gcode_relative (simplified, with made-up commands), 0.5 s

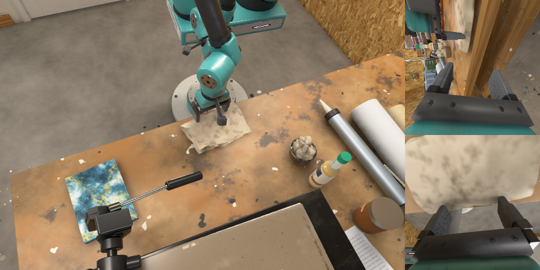R 555 -248 40, 0 1 -100, 15 -99 -1, 94. L 417 -171 61, 86 8 -50, -50 -5 -87, 72. Camera 1026 -462 804, -45 19 -88, 29 96 6

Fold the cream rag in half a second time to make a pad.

T1 G91 G1 X1.0 Y-8.5 Z-27.4
T2 G91 G1 X-0.1 Y0.0 Z0.0
